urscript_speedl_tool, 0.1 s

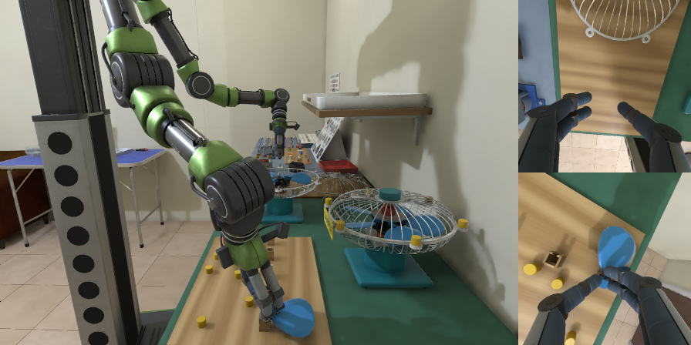R 2 358 454, 29 95 -7, 45 -20 -87, 4, tips 0 -13 144, 12 8 146, -12 10 147. L 80 264 1301, 0 100 0, -7 0 -100, 36, tips 0 27 146, 12 -26 146, -12 -26 147. Base. Camera 407, -1 25 97, 100 3 0

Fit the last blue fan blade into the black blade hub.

speedl(in_tool([0.005, 0.003, -0.042, -0.14, 0.25, 0.03]), a=5) # right
rq_move(255) # right
set_thumb([0.000, 0.000, 0.000]) # right
set_index([0.000, 0.000, 0.000]) # right
set_middle([0.000, 0.000, 0.000]) # right
speedl(in_tool([0.000, 0.000, 0.000, 0.00, 0.00, 0.00]), a=5) # left
rq_move(183) # left
set_thumb([0.000, 0.000, 0.000]) # left
set_index([0.000, 0.000, 0.000]) # left
set_middle([0.000, 0.000, 0.000]) # left
set_base([0.000, 0.000, 0.00])
